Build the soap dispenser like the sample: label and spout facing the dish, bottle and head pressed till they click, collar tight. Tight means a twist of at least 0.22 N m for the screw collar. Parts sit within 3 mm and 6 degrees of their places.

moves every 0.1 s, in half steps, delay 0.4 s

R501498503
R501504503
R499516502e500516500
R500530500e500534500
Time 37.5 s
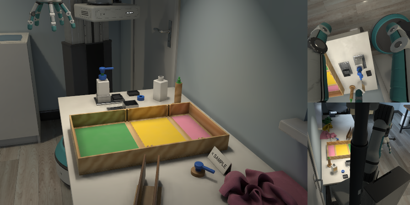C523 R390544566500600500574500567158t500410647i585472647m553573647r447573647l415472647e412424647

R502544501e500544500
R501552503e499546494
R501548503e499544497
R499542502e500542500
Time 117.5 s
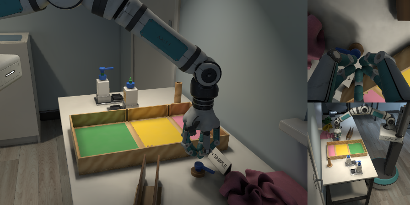C523 R534613440501600500481500598015t500482643i514495642m508511642r492512642l486495642e445501435

R451476585501548503500t500505500i496501500m497497500r503496500
R472486549500528500500i495501500m497496500r503496500l504501500
R492494514500508500500t500504500i496501500m497496500r503496500l505502500
R498498496t500504500i496501500m497496500r503496500l505502500
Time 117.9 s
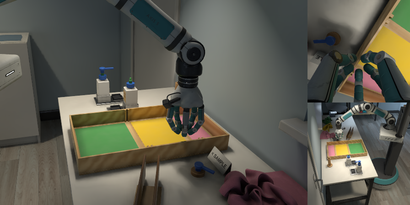C523 R524605458501600500514500599022t500480646i519494646m511515647r489515647l482494646e439488443

R499498497502500501500t500504500i495502500m497495500r503496500l505502500
Rt500504500m496495499r503495499l505502499
Rt500505500i495502500m495494501r504494501l506502499
Rt500505500i494502499m495494501r505493501l507502501
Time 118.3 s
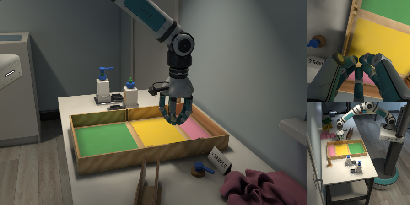C523 R519602467500600499531500595012t500485646i514495647m508511647r492511647l487496647e435483448

R499498497t500500499i499500499m497496501r503496501l504501501
R505502484500506500500t500496499i503499499m502504496r498503496l496499498
R513508468500516500500t500493498i507498498m505507495r495507495l493498496
R524518447500528500500t500491500i509498499m506510496r493510496l489497497
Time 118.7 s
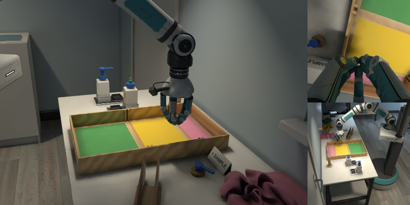C523 R519602467500600500531500595006t500489647i512496648m506508650r493509650l489496648e435484448

R534524431500540500500t500489500i511497499m508512498r492511498l488497499
R537528422500548500500t500490500i510497500m507510500r493510500l489497500
R537528422501550498500
R535532425501548498500
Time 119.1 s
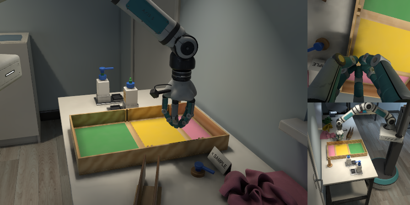C523 R521604463500600500538500592013t500484646i514495647m508511647r492511647l487495647e436485447

R532534430498544499500l498499500
R525530445498532499500
R517518461501520498500
R508508479501510498500
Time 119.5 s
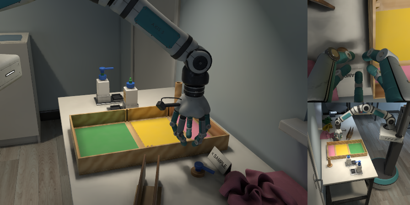C523 R530610447500600500568500574037t500473646i525492646m516521647r484521647l475492646e442493439

hold
hold
hold
R501510498t500497500i504499500m502503500r498503500l497499500
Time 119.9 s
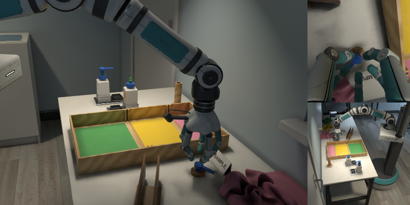C523 R535616437500600500581500558039t500472646i526492646m516522647r484522647l474492646e446503434

R504522498l496499500
R501528498t500497500l497499500
R498526499500502500500t500501500i499500500m500499500r500499500l500500501
R498518499t500501500i499500500m499499500r501499500l501500500
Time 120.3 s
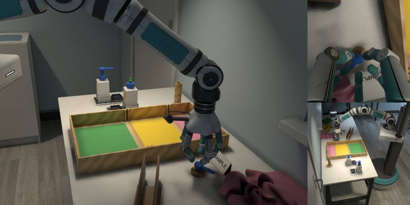C523 R535617436500600500582500557039t500472646i526492646m516522647r484522647l474491646e446503433

R497512498500500500500
R498504499
hold
R498498499
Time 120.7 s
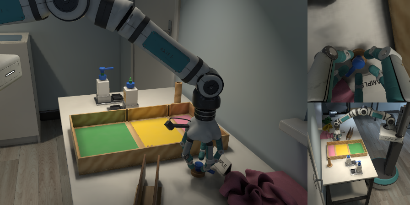C523 R536622436500600500582500557045t500470646i529491646m518525647r482525647l471491647e447508433

Rt500501500i499500500m499498500r501498500l501501500
Rt500505500i496501500m497496500r503496500l504502500
Rm497496500r503496500
Rt500505500i496502500m497496500r503496500l505501500
Rt500505500i496502500m497496500r503496500l505501500
Rt500505500i496502500m497496500r503496500l505501500
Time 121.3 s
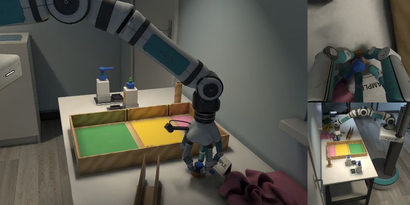C523 R536624436500600500582500557042t500471646i528491646m517523647r483524647l472491646e448509433

Rt500505500i496501500m497496500r503496500l505502500
Rt500505500i495501500m497495500r503495500l505502500
Rt500499500i495501500m499499500r501499500l505502500
Rt500499499i495502500l500500499
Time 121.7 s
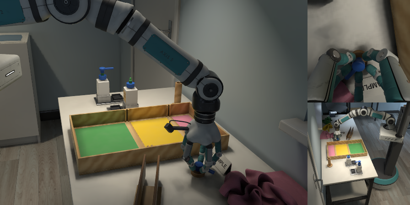C523 R536624436500600500582500557031t500477646i524492646m514519647r486519647l477492647e448509433

Rt500506497i495502497m495493496r505493496l507502496
Rt500515493i484505490m488484489r512483489l518506489
Rt500521490i476508483m483476482r517476482l527509483
Rt500519490l525509484
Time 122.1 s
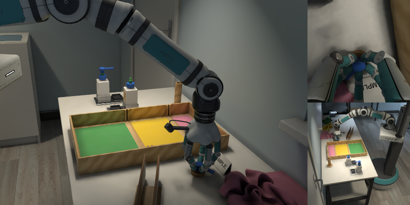C523 R536624436500600500582500557025t500480647i520494647m512516648r488517648l481494648e448509433

Rm483477482
Rt500519489i476508484r516477482l525509484
Rm482477481r516476481l525509483
hold
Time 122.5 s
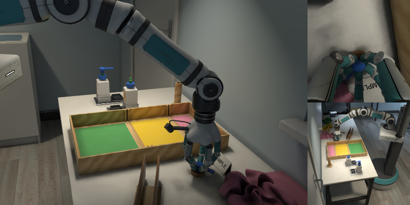C523 R536624436500600500582500557021t500482646i518494646m511515647r489515647l482494646e448509433

Rt500520488i475508483m482476480r517475480l526509482
Rm482475480
Rt500521487i474508482m482475479r518475479l527510481
hold
R498498496
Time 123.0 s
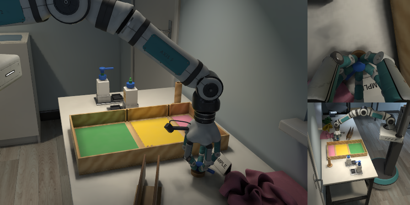C523 R536624436500600500582500557021t500482646i517494646m511515647r489515647l483494646e448509433

hold
hold
hold
R497472501500502500500
R495448504500506500500i475509483m481475479r518474479
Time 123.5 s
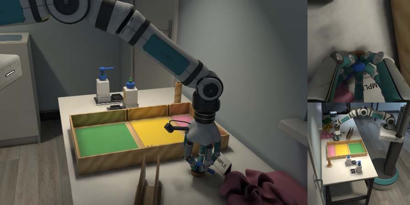C523 R536624436500600500582500557021t500482646i517494646m511515647r490516647l483494646e448509433

R488438519500516500500
R477444537500526500500
R463450562500534500500
R452458583500542500500
R447466592500548500500
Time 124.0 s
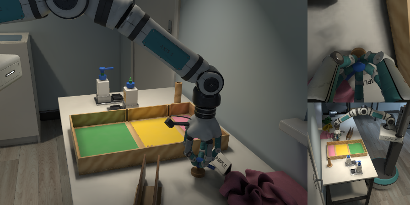C523 R536619436500600500584500555021t500482646i517494646m511515647r490516647l483494646e446505434

R446470594500550500500
R446472594502552501500
R448474595502552501500
R449476593500554500500
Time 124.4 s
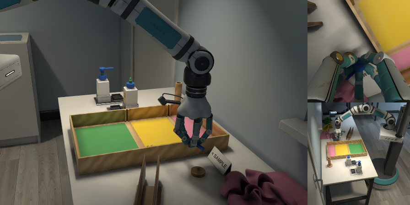C523 R529608449500600500594500533021t500482646i517494646m511515647r490515647l483494646e441492440

R446476594500556500500
R446474594502556501500
R446474594502556501500
R446476594502558501500
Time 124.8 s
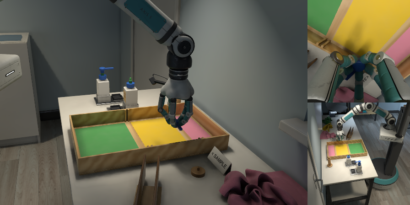C523 R517603469500600500600500495021t500482646i517494646m511515647r490515647l483494646e434483449

R446476594500558500500t500522487i476509484l527511481
R446476594500556500500
R446476594502554501500
R448476595502554501500
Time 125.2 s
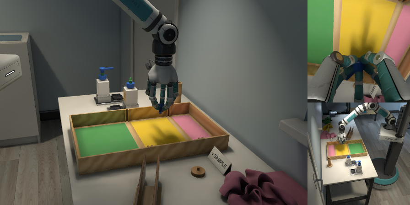C523 R507598487500600500592500460021t500482646i517494646m511515647r490515647l483494646e428477458

R448474595500554500500
R446474594500552500500
R446474594503550499500
R447476592503546499500
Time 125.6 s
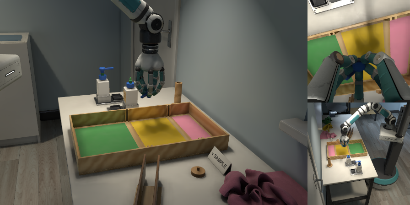C523 R494593511500600499564500423021t500483646i517495646m511515647r490516647l483494646e421474467

R449478589500542500500
R459484573500532500500
R471490550502522501500
R483494523502512501500t500522486r518474478
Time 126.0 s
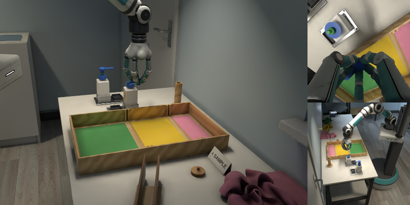C523 R483588531500600499530500404021t500483646i517495646m511515647r490516647l483494646e415474475

R494496506
hold
Ri477508485
hold
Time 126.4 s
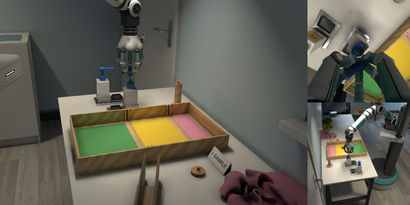C523 R474585548500600499505499400021t500483646i517495646m511515647r490516647l483494646e411476482

R503500499501496498500
R507504500501494498500
R506508499
R501508498
R499508497
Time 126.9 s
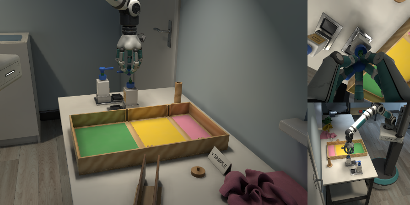C523 R474585549500600500504500400021t500483646i517495646m511515647r490516647l483494646e410476482

R497510498
R497510498
R497508498
R498504499
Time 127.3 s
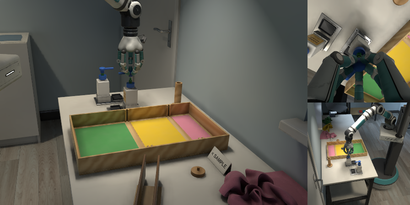C523 R475587549500600500506500400021t500483646i517495646m511515647r490516647l483494646e411478483

hold
hold
R498512499t501526482i473510481m477471473r520470473l531512476
R498522499t501526481i472510480m477471471r521469471l532512474
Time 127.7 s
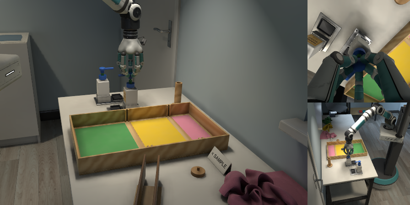C523 R475589549500600500506500400021t500483646i517495646m511515647r490516647l483495646e412479483

R498526499t501526481m477470471
R497530498t500524484i468509475m479470472r521470472l533511474
R497536498
R498540499
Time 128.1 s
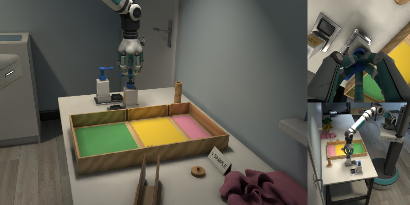C523 R475589549500600500506500400021t500483646i517495646m511515647r490516647l483495646e412479484

R498534496
R498532496
R498520496
R498508496
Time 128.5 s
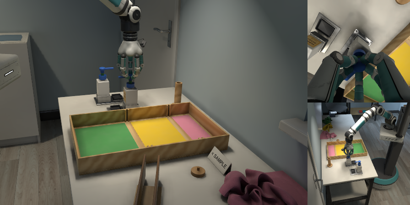C523 R475591549501600501506500400021t500483645i517495645m511515647r490516646l483494645e413480484

R498500496
R498492496
hold
R497492498
